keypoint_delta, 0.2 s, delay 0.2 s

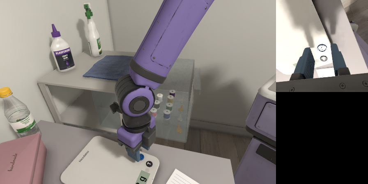R -17 388 289, 1 100 0, 62 -1 78, 35. Camera 525, -3 56 83, 100 5 0

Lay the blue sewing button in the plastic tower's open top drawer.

R500510501500500499500501499
